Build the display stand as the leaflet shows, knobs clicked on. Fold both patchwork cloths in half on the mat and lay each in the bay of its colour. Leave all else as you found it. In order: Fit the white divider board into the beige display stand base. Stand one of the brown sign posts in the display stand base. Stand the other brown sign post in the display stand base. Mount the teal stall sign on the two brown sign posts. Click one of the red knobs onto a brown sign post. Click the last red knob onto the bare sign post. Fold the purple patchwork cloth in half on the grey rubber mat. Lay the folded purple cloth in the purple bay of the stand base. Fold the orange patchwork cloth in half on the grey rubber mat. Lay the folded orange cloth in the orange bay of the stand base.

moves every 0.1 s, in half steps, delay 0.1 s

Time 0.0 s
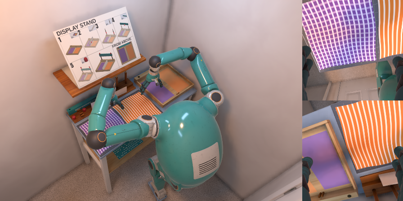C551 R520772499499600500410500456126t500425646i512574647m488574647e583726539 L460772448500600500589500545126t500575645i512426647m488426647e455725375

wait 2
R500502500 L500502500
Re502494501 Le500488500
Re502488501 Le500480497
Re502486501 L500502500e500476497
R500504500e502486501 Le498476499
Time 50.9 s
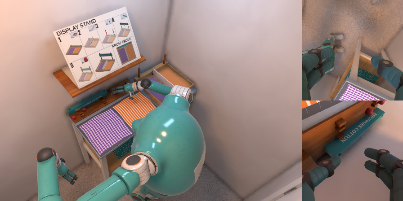C551 R456791504410544500465429438038t500472645i512527647m488527647e581785497 L416780351515599499411514543060t500539646i512462646m488462646e442710286

R483508500547478481500
R487504506546476482500
R493508508547476481500
R495504513547476481500
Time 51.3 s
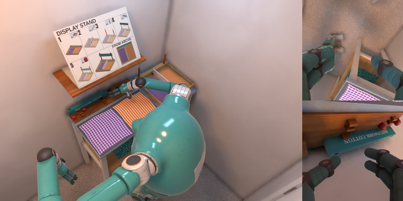C551 R452793504418557505472467410038t500472645i512527647m488527647e572775510 L416780351515599499411514543060t500539646i512462646m488462646e442710286

R495502513545476480500
R490504511544476477500
R482504504543476475500e445468529
R473504497542476472500e428476523
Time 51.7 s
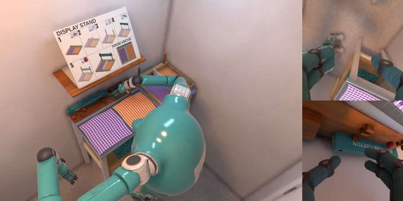C551 R450794507426567512487504401038t500472645i512527647m488527647e563766518 L416780351515599499411514543060t500539646i512462646m488462646e442710286

R465502490541476468500e411478517
R459502485540478465500
R450502478538478465500
R442506473535480461500
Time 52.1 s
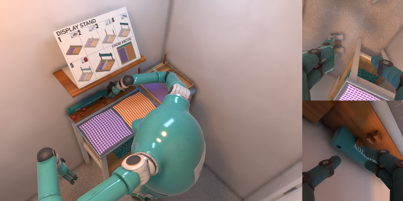C551 R443795505439576522506532405038t500472645i512527647m488527647e548763520 L416779351515599499411514543060t500539646i512462646m488462646e442710286

R433502468534482459500
R427502461532484458500
R426502457532484458500
R422502456532484456500
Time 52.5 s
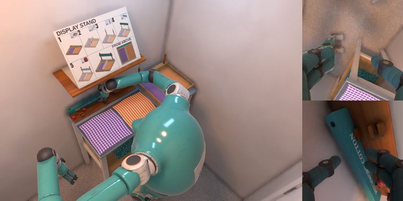C551 R430796499460584536532549419038t500472645i512527647m488527647e518759514 L416780351515599499411514543060t500539646i512462646m488462646e442710286

R430502458529488459500
R444500467521490469500
R463500478516494480500
R486500493507498492500
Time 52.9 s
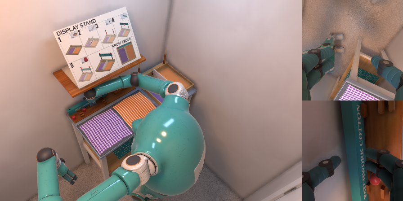C551 R415797490481584551555552435038t500472645i512527647m488527647e492752497 L416780351515599499411514543060t500539646i512462646m488462646e442710286

hold
hold
hold
R494516506
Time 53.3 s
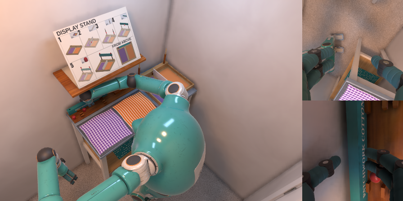C551 R413797489483583553557552437038t500472645i512527647m488527647e489750494 L416780351515599499411514543060t500539646i512462646m488462646e442710286

R490530511
R490536511
R494534506
R497534501
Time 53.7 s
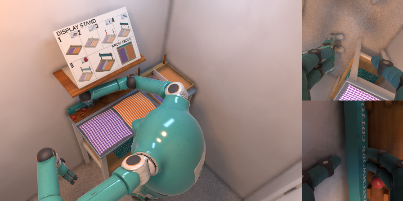C551 R412802491483583553557552437038t500472645i512527647m488527647e489752493 L416780351515599499411514543060t500539646i512462646m488462646e442710286

R499530502
R499518502
Rt500498501
hold
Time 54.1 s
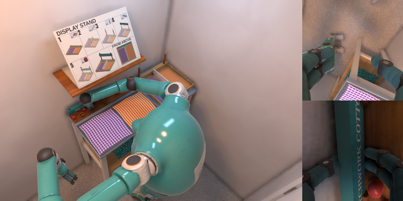C551 R411808491483583553557552437037t500473645i512527647m488527647e489755492 L416780351515599499411514543060t500539646i512462646m488462646e442710286

hold
Rt500499500i500495500m500495500
hold
Ri500495500m500495500
Ri500495500m500495500
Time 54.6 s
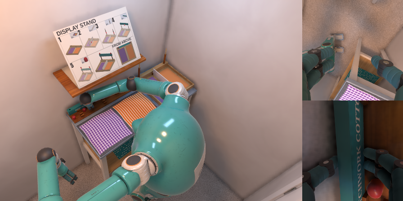C551 R411808491483583553557553437033t500473645i512523647m488523647e489755492 L416780351515599499411514543060t500539646i512462646m488462646e442710286

Ri500495500m500495500
Ri500495500m500499500
Ri500495500
Ri500494500m500501500
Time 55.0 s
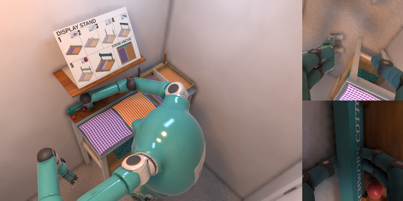C551 R411808491483583553557552437030t500473645i512519647m488521647e489755492 L416780351515599499411514543060t500539646i512462646m488462646e442710286

Rt500510497i500492497m500490497
Rt500522492i500484492m500481493
Rt500530487i500477489m500476490
Ri500478489
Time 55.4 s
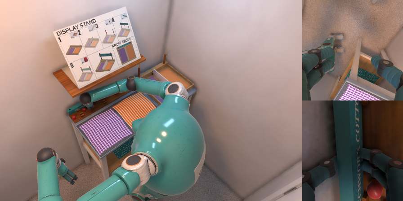C551 R411808491483583553557552437022t500477644i512516646m488517646e489755492 L416780351515599499411514543060t500539646i512462646m488462646e442710286

R498490499i500476489m500478491
R498476499
R498462499t500525489
R499458502
